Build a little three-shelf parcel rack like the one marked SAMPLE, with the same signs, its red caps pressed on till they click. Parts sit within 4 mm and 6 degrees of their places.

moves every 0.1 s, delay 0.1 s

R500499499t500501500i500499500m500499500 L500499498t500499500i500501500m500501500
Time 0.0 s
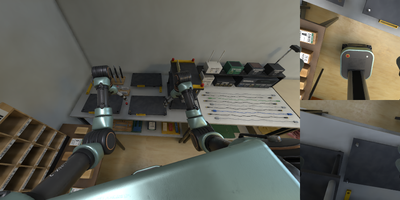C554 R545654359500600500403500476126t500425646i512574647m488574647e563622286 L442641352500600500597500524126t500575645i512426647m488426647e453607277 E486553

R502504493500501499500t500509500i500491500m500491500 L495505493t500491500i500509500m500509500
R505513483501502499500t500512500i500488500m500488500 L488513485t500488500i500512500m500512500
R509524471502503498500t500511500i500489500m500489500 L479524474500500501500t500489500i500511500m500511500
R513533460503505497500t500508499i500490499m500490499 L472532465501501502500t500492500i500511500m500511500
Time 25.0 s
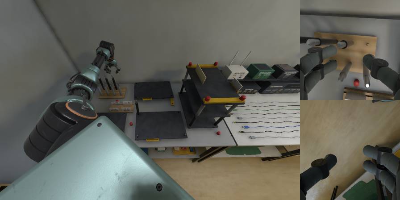C551 R588682216517598498439512578036t500473645i512526647m488526647e535616150 L423629433484594529598512516035t500527645i512474647m488474646e425583337 E540550

L487504509505482495500
L493502504503490497500
hold
hold
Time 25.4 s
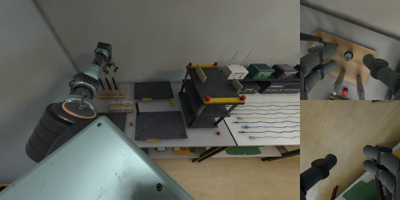C551 R588682216517598498439512578036t500473645i512526647m488526647e535616150 L419630436484594530594506532035t500527645i512474647m488474646e427582339 E540550

L501498498500500500500
hold
L500500499
L500507498
L500515497
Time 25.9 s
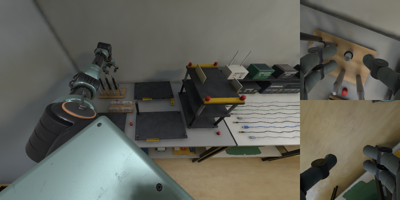C551 R588682216517598498439512578036t500473645i512526647m488526647e535616150 L419631436484594530594506533035t500527645i512474647m488474646e428582339 E540550

L500521497
L500524498
L500524498
L501523498
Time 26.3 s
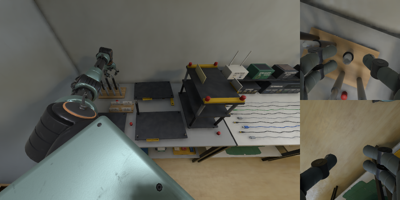C551 R588682216517598498439512578036t500473645i512526647m488526647e535616150 L419641436484594530594506532035t500527645i512474647m488474646e430585338 E540550

L500519499
L500516499
L500508499
hold
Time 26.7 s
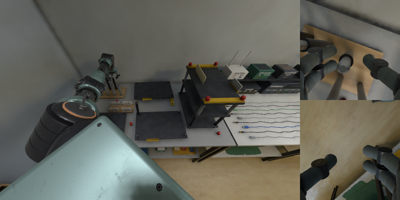C551 R588682216517598498439512578036t500473645i512526647m488526647e535616150 L419649436484594530594506532035t500527645i512474647m488474646e432586339 E540550

L500498498
Lt500496500i500505500m500504500
Lt500488500i500512500m500512500
Lt500488500i500512500
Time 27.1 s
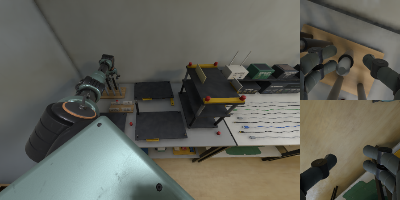C551 R588682216517598498439512578036t500473645i512526647m488526647e535616150 L419649436484594530594506532031t500525645i512476647m488476646e432586339 E540550

Lt500495499i500504499m500504499
Lt500483493i500514495m500514495
Lt500496499i500503499m500503499
Lt500488496i500510497m500510497
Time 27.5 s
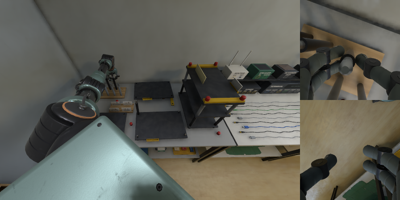C551 R588682216517598498439512578036t500473645i512526647m488526647e535616150 L419649436484594530594506532010t500513644i512487645m488486645e432586339 E540550

Lt500478489i500518493m500517493
Lt500474485i500522490m500521490
Lt500477487i500519491m500519492
Lt500480490i500517493m500517493
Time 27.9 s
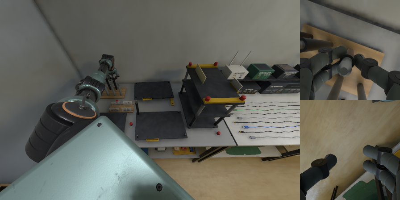C551 R588682216517598498439512578036t500473645i512526647m488526647e535616150 L419649436484594530594506532008t500512644i512487646m488487645e432586339 E540550

Lt500482491i500515494m500516494
Lt500483492i500514494m500515494
Lt500484492m500514494
Lt500485493i500513495m500513495
Li500512495m500512495
Lt500486494m500512496
hold
Lt500487494i500511495m500511496
Li500511496
Lt500488494i500510496m500510496
L500491498t500488495
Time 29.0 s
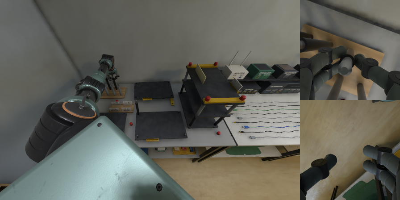C551 R588682216517598498439512578036t500473645i512526647m488526647e535616150 L419649436484594530594506532009t500513645i512487646m488487646e432586339 E540550

L500479498t500489495i500509496m500509497
L504469498501503500500
L512465497500508500500
L523470495500516500500
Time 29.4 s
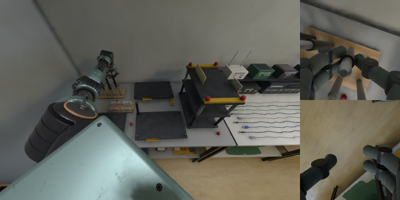C551 R588682216517598498439512578036t500473645i512526647m488526647e536616150 L421639435485594531596506528009t500513645i512487646m488486646e428585337 E540550

L534479493499524500500
L540488490499528500500
L542491487499530500500
L540492483499530500500
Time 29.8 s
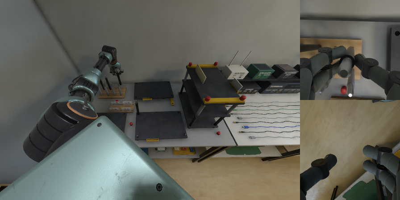C551 R588682216517598498439512578036t500473645i512526647m488526647e535616150 L437633432497594534599507490009t500513645i512487646m488486646e424586335 E540550

L538492480498529500500
L536492477498529500500
L535492474498530501500
L533493472498529501500
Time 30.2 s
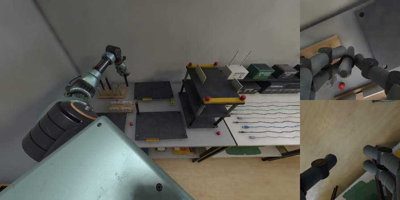C551 R588682216517598498439512578036t500473645i512526647m488526647e535616150 L453630424510595530586507450009t500513645i512487646m488486646e420587332 E540550

L532494469498530501500
L530495468498529500500
L530495466498530500500
L530495465498530500500
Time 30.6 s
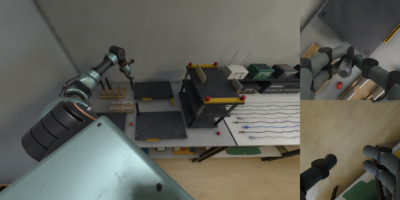C551 R588682216517598498439512578036t500473645i512526647m488526647e535616150 L466629411520596521557506418009t500513645i512487646m488486646e417586330 E540550

L530495464499529500500
L530495462499530499500
L529495463500529499500
L528495461500530498500
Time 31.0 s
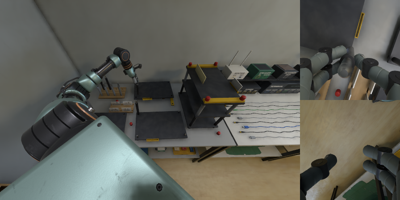C551 R588682216517598498439512578036t500473645i512526647m488526647e535616150 L479627396526596510518506402009t500513645i512487646m488486646e415587329 E540550

L527496460500530498500
L524496459500530498500
L521497458500529498500
L517498457500529498500
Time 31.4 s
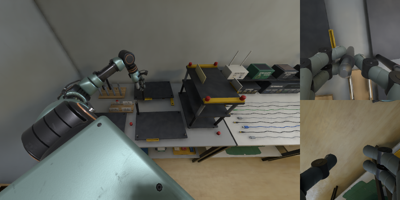C551 R588682216517598498439512578036t500473645i512526647m488526647e535616150 L489626379531595498475506403009t500513645i512487646m488486646e415590327 E540550

L514500455500530498500
L509501456500529499500
L505502456499529499500
L501503456499529499500
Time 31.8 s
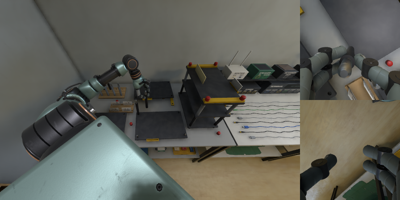C551 R588682216517598498439512578036t500473645i512526647m488526647e535616150 L494627360529595485437507423009t500513645i512487646m488486646e414592325 E540550

L497505456499530500500
L493506456500530501500
L489507457499529501500
L486507458499529501500
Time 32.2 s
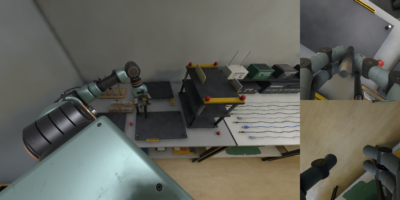C551 R588682216517599498439512578036t500473645i512526647m488526647e535616150 L491630342519595474410507457009t500513645i512487646m488486646e411593321 E540550

L484507459499529501500
L482508458499530500500
L481508459498529500500
L483506464498526500500i500509497m500510496
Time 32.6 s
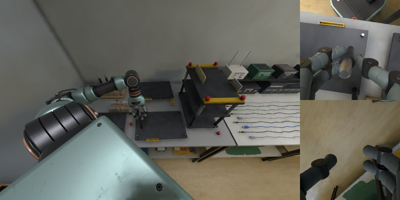C551 R588682216517598498439512578036t500473645i512526647m488526647e535616150 L484634325506594467400506498009t500513645i512487646m488486646e406591318 E540550

L487504471499521500500
L492502481499514500500
L496501491
hold
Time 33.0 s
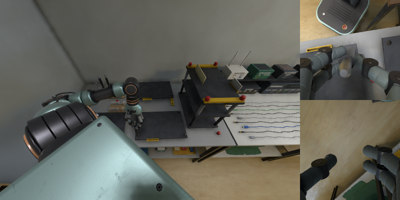C551 R588682216517598498439512578036t500473645i512526647m488526647e535616151 L480636316499594466402506519009t500513645i512487646m488487646e405592315 E540550

hold
hold
hold
hold
L501500500
